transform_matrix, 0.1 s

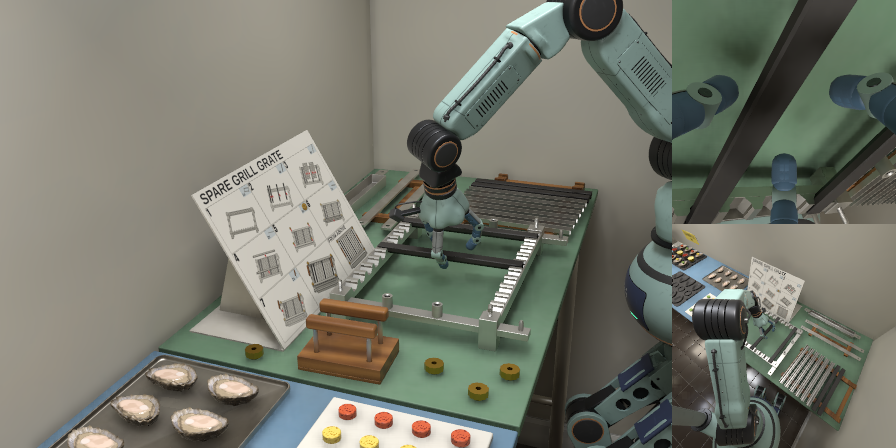R 423 100 61, -12 -34 -93, -29 -89 36, 62, tips 0 -39 146, 34 20 146, -34 20 146. Base. Camera 424 1450 664, 15 -91 -38, -99 -15 -4
matrix: 0.949 -0.290 -0.120 0.423 -0.314 -0.888 -0.335 0.100 -0.010 0.356 -0.934 0.061; gripper: 0.062; thumb: 0.000 -0.039 0.146; index: 0.034 0.020 0.146; middle: -0.034 0.020 0.146
base: 0.000 0.000 0.000

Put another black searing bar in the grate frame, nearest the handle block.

matrix: 0.949 -0.289 -0.121 0.423 -0.314 -0.888 -0.335 0.100 -0.011 0.356 -0.934 0.074; gripper: 0.063; index: 0.035 0.020 0.146
